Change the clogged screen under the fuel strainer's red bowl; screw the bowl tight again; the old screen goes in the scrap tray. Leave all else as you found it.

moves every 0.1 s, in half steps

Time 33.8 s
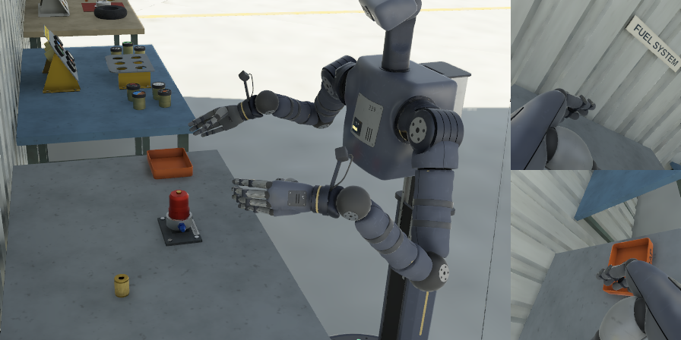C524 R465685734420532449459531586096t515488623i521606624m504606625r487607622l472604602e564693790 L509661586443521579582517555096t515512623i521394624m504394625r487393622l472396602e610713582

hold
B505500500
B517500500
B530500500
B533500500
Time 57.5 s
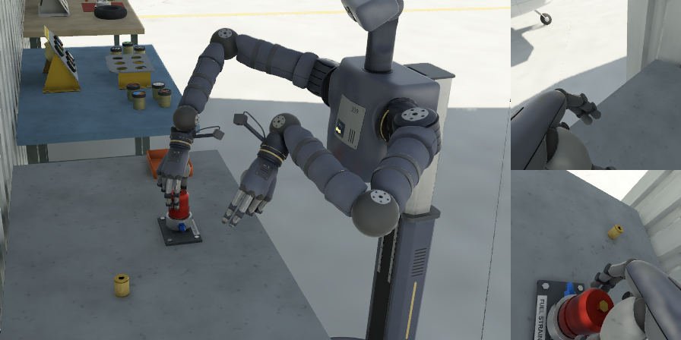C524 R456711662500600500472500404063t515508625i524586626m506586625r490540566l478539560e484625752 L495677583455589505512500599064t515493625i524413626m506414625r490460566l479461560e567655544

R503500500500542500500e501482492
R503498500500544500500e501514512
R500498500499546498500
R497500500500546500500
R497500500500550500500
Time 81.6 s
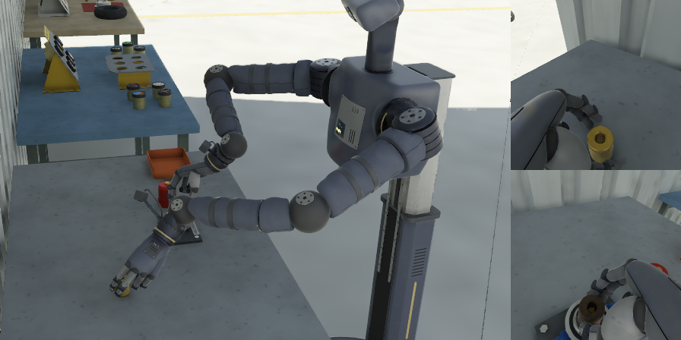C524 R457715663473588461418500557030t515524625i524569626m506569626r490540566l478539559e480651742 L431728585448585513525500597050t515485624i524421625m506420625r490460566l478461559e537673577

Rt501512497i499495498m500496498r500500497l501500497
Rt502518495i499491498m500491497
Ri499491498r500500497
Rt501516496i499491498r500500497l501500498
Rl500500498
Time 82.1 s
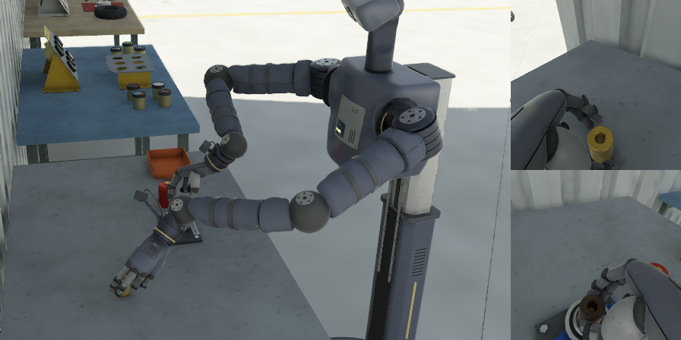C524 R457715663473588461418500557027t515527624i524569625m506568625r490540562l479539556e480651742 L431728585448585513525500597050t515485624i524421625m506420625r490460566l478461559e537673577

Rr500500497l500500498
R500498500r500500497l500500498 Lt500496500i500504500m500504500
R500488500 Lt500488500i500512500m500512500
R500476500r500501498l500501498 L500498500i500512500m500512500
R500462500 L500490500t500489500i500511500m500511500
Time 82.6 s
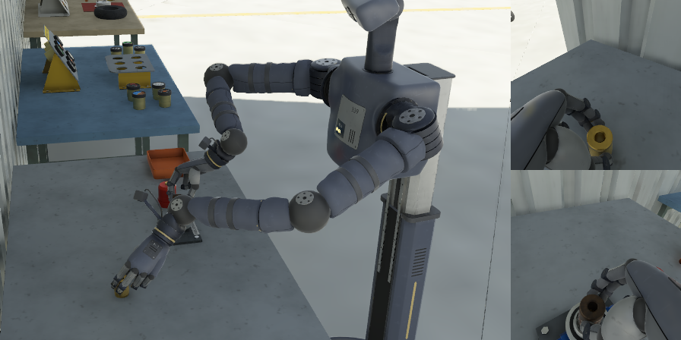C524 R457711663473588461418500557027t515526624i524568625m506568625r490540558l479540553e480650743 L431727585448585513525500597030t515476625i524431626m506431625r490460566l478461559e537673577

R501450502e499472508 L500476500t500498499i500501499m500501499r500500499
R500436503r499501499l500501499e500466510 L500454500t501492498i499502499m500502499r500500497l501499498
R497432510501502502500e501462512 L501432502t502485495i499505498m500505497
R491448544501512502500 L502412503t501484496i499507499m500507498r500500497l501499497
R485468579500520500500t502516496r500501499l500501499 L504402509t501485496i499509498m500509497r500500497
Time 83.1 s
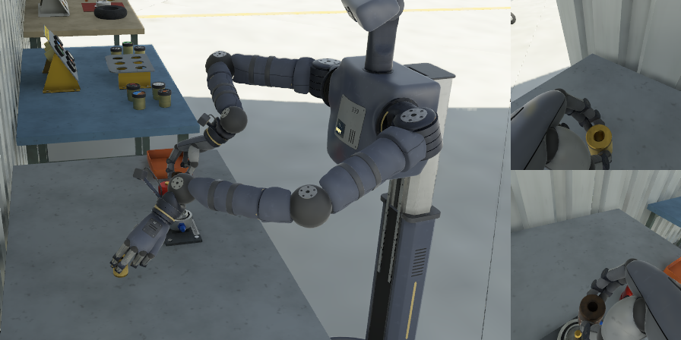C524 R455696669471588464422499562027t515526624i524568625m506568625r490541557l478541551e480642748 L431710585448585513525500597027t515474624i523432625m506431625r490460563l479460557e537667574

R480486599499524498500 L511408534499506498500r500500497l500500498e495460484
R477500605500526500500e536496576 L518422559499512498500r500500497l500500498e496464488
R479506607500526500500e539498574 L525448579500514500500r500500497l500500498e498484497
R481506603500526500500e542500571 L531474590500516500500e497494502
R479506601501526502500e544500567 L533492596500518500500r500499497l500499498
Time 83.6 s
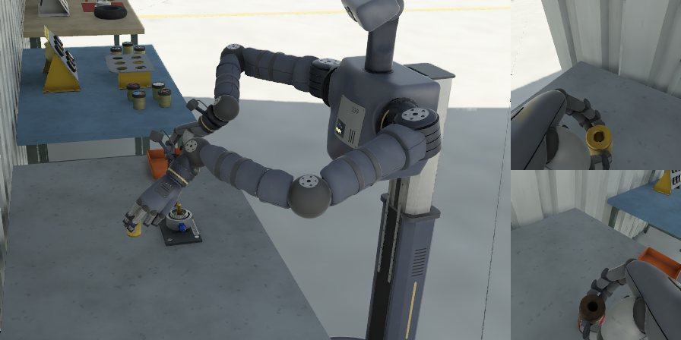C524 R450696698463588471438500579027t515526624i524568625m506568625r490542556l478542551e491641768 L437696604451585519536500593027t515474624i523432625m506432625r491460559l479460554e536661571

R478506603501526502500 L533498598500518500500
R479506604500526500500 L533502598500518500500
R479506604500526500500 L531502600500520500500r499499499l500499498
R478504603502526499500 L533502598502520499500
R478504603502526499500 L533500598502518499500e483504531
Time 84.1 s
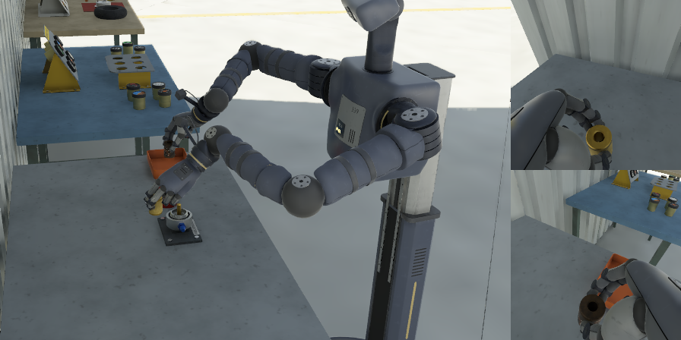C524 R443698727457588481459500591027t515526624i524568625m506568625r490542556l478542551e504642784 L447696632455585527552500586027t515474624i523432625m506432625r490458557l478458551e533664577

R478504603500526500500 L533500598500518500500r500498499e481500535
R478506603501526502500 L533500598500518500500e482504536
R478506603501526502500 L533502596500518500500e482506542
R478506603500526500500 L531504590500516500500e483506541
R479510601500526500500 L523516570502514499500
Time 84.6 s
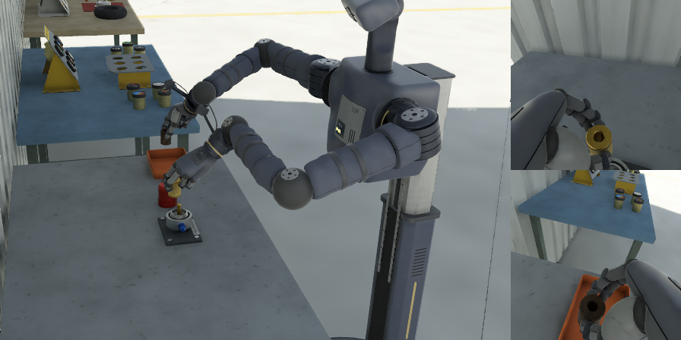C524 R437700756454588492483500599027t515526624i524568625m506568625r490542556l478542551e516642792 L456697658459585534565500576027t515474624i523432625m506432625r490457556l478458551e528665588

R481520593500524500500 L515530546502510499500
R486542561501516502500 L507532520
R493558528501508502500 L501524504
R499550508 L500514497
R501532502
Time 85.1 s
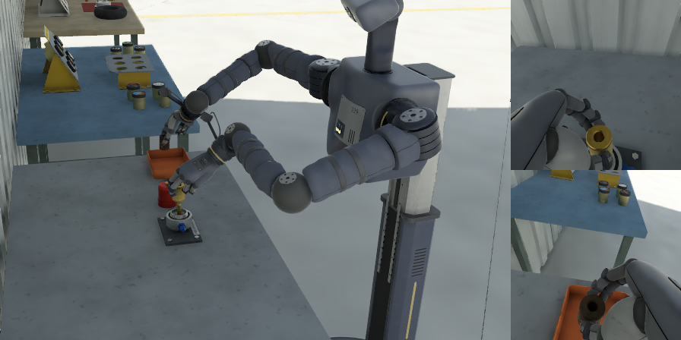C524 R435711768453588497493500600027t515526624i524568625m506568625r490542556l478542551e517643793 L457703662461585536567500574027t515474624i523432625m506432625r490457556l478458551e528669591

R502514499
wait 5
L500500500
hold
hold
R500508497 L501508502
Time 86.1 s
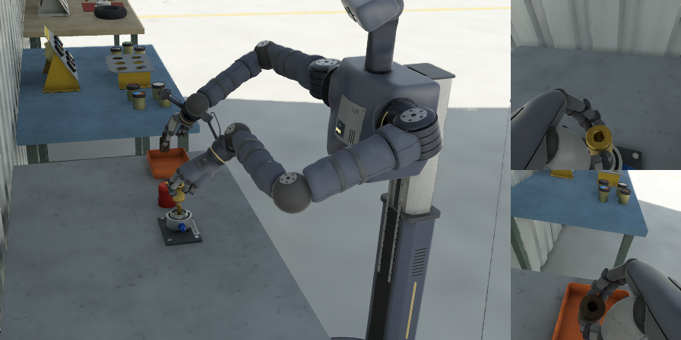C524 R435712768453588497493500600027t515526624i524568625m506568625r490542556l478542551e516644792 L457703662461585536567500574027t515474624i523432625m506432625r490457556l478458551e529669591

R500520497 L501518502
R500536500 L501524502
R501548502 L500526500e503506500
R501546502 L500530500
R502536499e481500489 L502534499
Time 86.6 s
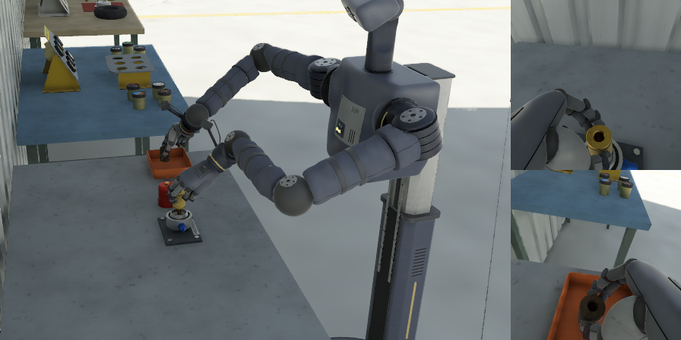C524 R435722768453588497493500600027t515526624i524568625m506568625r490542556l478542551e513645790 L457709662461585536567500574027t515474624i523432625m506432625r490457556l478458551e529671592

R502524499e488500491 L502532499
R500516500t501512497i499493499m500495499r500501500 L502524499
R501512502t500504499i500498499m500498499 L502514499
Rt500499500i500501500m500501500r500499500
Rt500498500i500502500m500502500r500499500 L500500500
